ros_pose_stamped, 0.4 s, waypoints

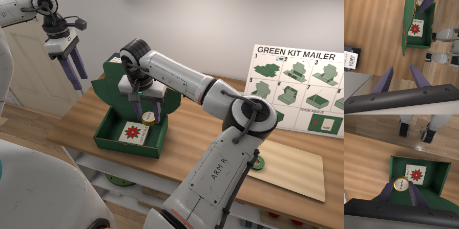R 469 -67 115, 8 0 -100, -8 100 -1, 50. L 508 208 177, -7 -11 -99, -94 -33 10, 60. Base. Camera 57 -288 647, 63 21 -75, 31 -95 0
right_pose: {position: {x: 0.4688, y: -0.0672, z: 0.1147}, orientation: {x: -0.039, y: 0.998, z: -0.002, w: 0.042}}
right_gripper: {position: 0.0500}
left_pose: {position: {x: 0.5076, y: 0.2084, z: 0.1770}, orientation: {x: 0.814, y: -0.577, z: 0.005, w: 0.064}}
left_gripper: {position: 0.0597}
base: {forward: 0.0000, left: 0.0000, turn_left: 0.000}

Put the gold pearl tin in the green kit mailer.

right_pose: {position: {x: 0.4724, y: 0.0184, z: 0.1028}, orientation: {x: -0.056, y: 0.997, z: 0.002, w: 0.045}}
right_gripper: {position: 0.0402}
left_pose: {position: {x: 0.5074, y: 0.2085, z: 0.1768}, orientation: {x: 0.814, y: -0.577, z: 0.005, w: 0.064}}
